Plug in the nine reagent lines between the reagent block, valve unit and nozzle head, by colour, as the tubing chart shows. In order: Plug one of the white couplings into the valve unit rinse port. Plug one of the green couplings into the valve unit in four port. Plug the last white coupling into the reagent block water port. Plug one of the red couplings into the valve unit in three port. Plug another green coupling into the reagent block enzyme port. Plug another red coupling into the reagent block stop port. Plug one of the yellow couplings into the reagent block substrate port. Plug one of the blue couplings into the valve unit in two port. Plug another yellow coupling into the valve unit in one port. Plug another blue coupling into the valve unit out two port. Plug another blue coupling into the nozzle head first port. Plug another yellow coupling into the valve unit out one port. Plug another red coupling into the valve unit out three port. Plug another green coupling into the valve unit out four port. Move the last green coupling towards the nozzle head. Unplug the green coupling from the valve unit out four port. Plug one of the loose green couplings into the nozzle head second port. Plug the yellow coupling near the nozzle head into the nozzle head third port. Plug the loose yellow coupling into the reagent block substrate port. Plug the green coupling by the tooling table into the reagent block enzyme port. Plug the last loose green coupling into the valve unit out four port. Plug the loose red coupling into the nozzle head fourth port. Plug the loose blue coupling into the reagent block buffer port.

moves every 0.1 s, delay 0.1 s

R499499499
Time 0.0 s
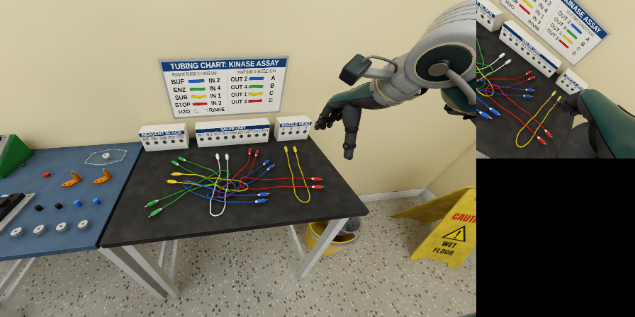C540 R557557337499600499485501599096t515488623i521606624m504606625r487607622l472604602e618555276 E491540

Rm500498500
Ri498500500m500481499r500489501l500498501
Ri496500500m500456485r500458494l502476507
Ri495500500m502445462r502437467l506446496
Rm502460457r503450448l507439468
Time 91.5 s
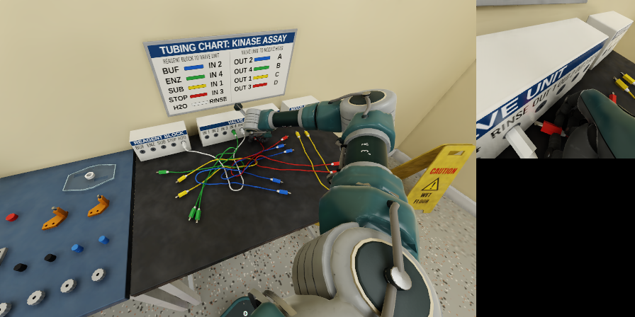C546 R521635410475595519575506566000t518536605i520559605m507543571r490540563l479539556e571554334 E459546

Rm500500497r500500497l500500498
Rm500500497r500500497l500500498
hold
Rm500500497r500501498l500501498
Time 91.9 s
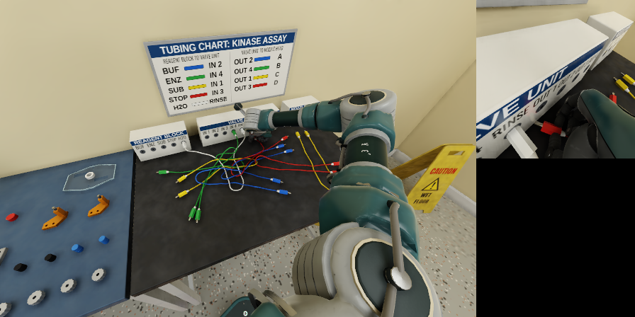C546 R521635410475595519575506566000t518536605i520559606m507543566r490540559l479540553e571554334 E459546

hold
hold
R500495497500500500500t503518489m500501498r499501499l500501499
R500486497
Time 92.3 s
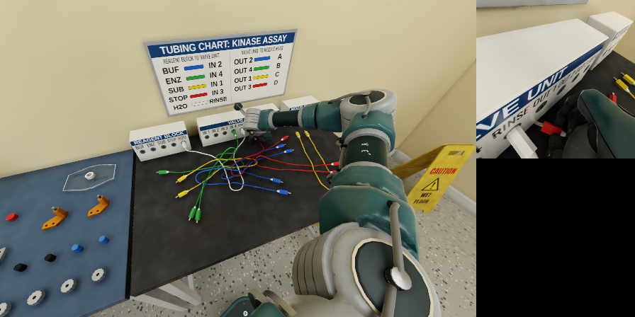C546 R521634409475595519575506566000t518536605i520559606m507544564r490541557l479541552e572554333 E459546

R498474495501501500500t503516490i502484491m500501499r500501499l500501499
R494466489502503499500t502512493i501488494m500501499r500501498l500501499
R486460478505506498500t502507496i501492496
R478458468508510496500t502509495i502491496r500501499l500500499
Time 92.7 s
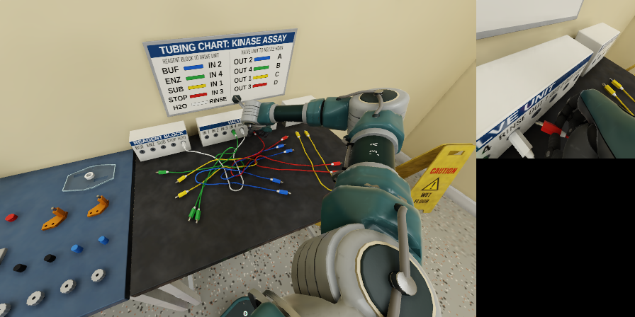C546 R518621405477595523578503563001t518536606i518558606m507545562r490542556l478543551e574552332 E459546

R472463459510512495500t502512494i502490495r500501500e484487508
R468472454511514494500t502514492i502488493l500499500
R466487450511515493500t502516490i502486492
R465503450510515492500t502518489i502484491
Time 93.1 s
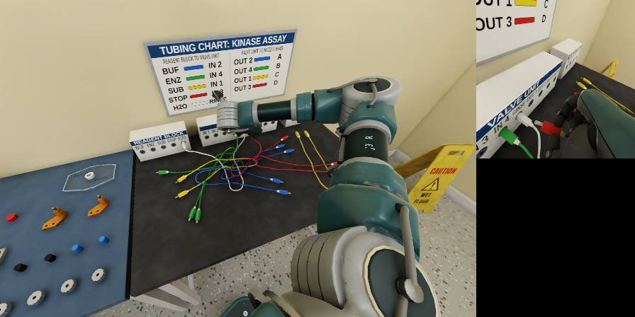C546 R506610387491591541588488546001t518536605i520558606m507545562r490543556l478542550e564547337 E459546

R468518459509513492500i502484490
R473527473508511493500t503520488i502482489m500500501
R482527501504507495500
R489521527501503498500t503516491i503485492
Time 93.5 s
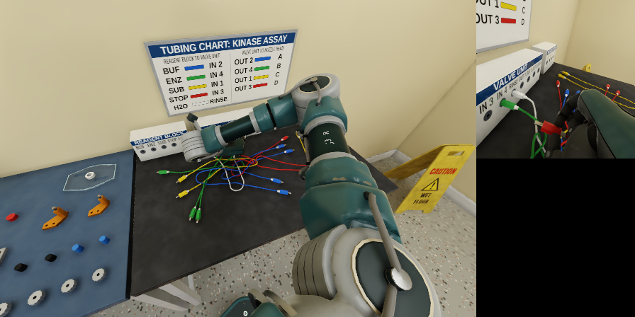C546 R496618378507586551592474530001t518536605i519558606m507545563r490543556l478542550e542551343 E459546

R494515536t502512494i502489495m500500499
R495511531t502514493i502487494
R496508524t502516491i503485492
R497505517t503518489i500484489
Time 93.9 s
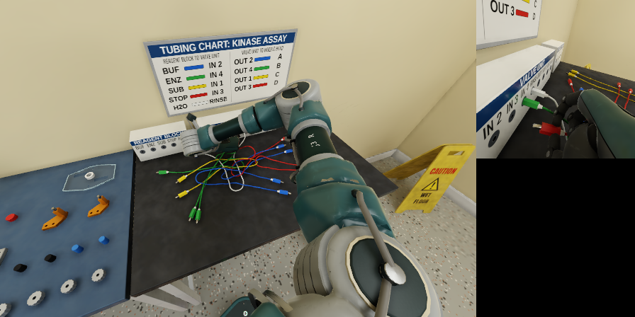C546 R493624392508586551592474529000t516536606i524557607m507545562r490543556l478542550e537554343 E459546

R498503511t505520487i498483488m500500501
R498501506t505516491i502485491
Rt504512494i502490494m500500499r499501499l500501499
Rt503509496i501493496m500500499l500501500
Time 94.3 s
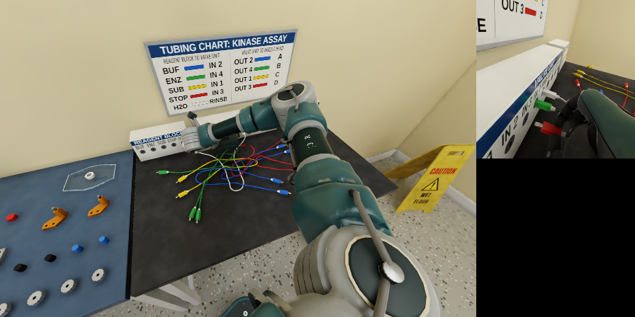C546 R493625395508586551592474529001t518536606i519558607m507545562r490543555l478542550e536554344 E459546

hold
Rm500500501
R500499500
R499498502497501498500
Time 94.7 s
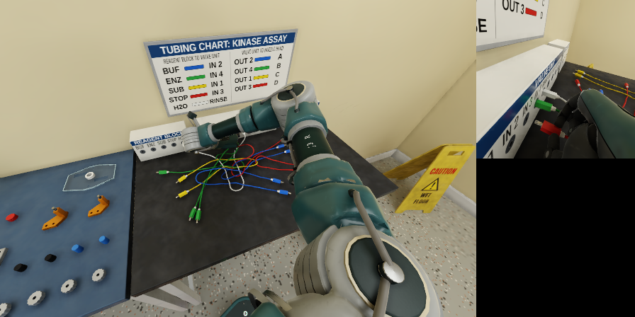C546 R493625396508586551592475529001t519535606i518558607m507545562r489544555l477543550e536554344 E459546

R497497504494502497500
R497497505493502498500
R498497504494501498500
R499498503r500500501l501499501
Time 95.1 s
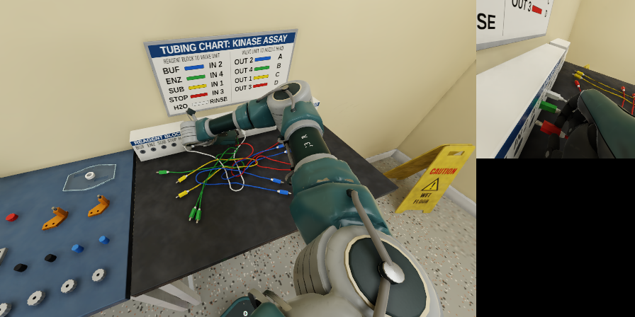C546 R492624398512590542592474530001t519535606i518558607m507545562r489544555l477543550e533554344 E459546

R499498501
R498497500
R496496499
R497497499t502511495i502491496
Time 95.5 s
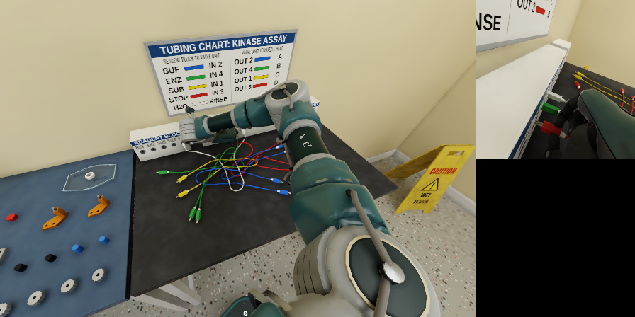C546 R491624398512590542592474530001t519535606i518558607m507545562r489544556l478542551e531554344 E459546

R499499501t501513493i502489494
R500500501t501512494
R501501501t502510495i502491496
Rt502512493i502489494
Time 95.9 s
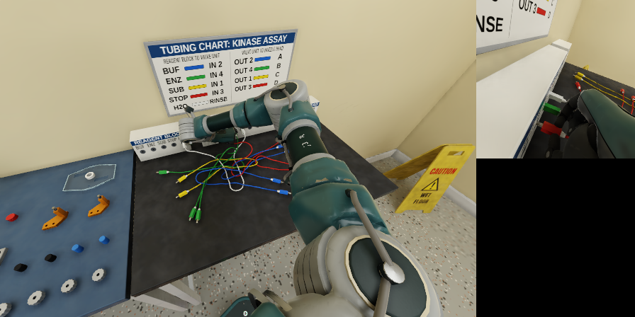C546 R491624399512590542592474530001t518535606i518558607m507545562r489544556l478542551e531554344 E459546

Rt503515492i503487493
R500500500t503517491i503485491
Rt503518490i503484490
Rt503520488i504482488
